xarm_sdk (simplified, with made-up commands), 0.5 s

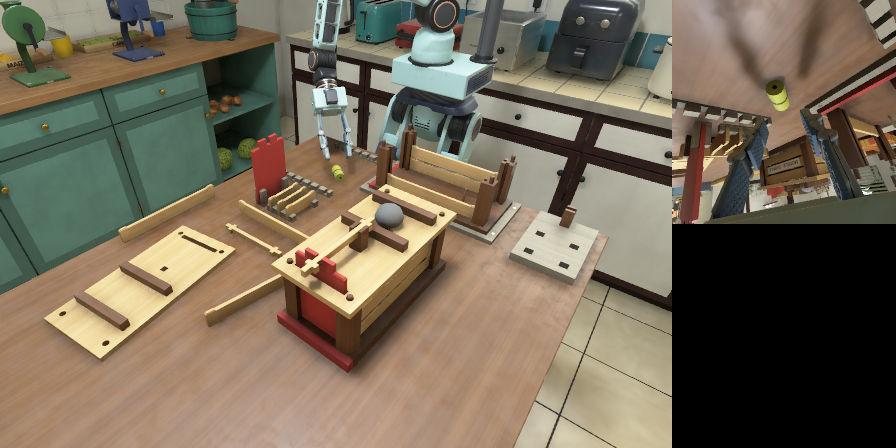R 496 -18 75, 43 56 -71, -79 61 0, 50. Base. Camera 1339 662 625, -62 -50 -60, -63 77 0
arm.set_servo_cartesian([496.5, -17.9, 74.5, -179.7, 45.1, -127.1])
arm.set_gripper_position(308)
base.move(0.0, 0.0, 0.0)

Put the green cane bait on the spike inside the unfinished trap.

arm.set_servo_cartesian([497.7, -16.9, 30.6, -179.7, 45.1, -127.1])
base.move(-0.1, 0.1, 0.0)
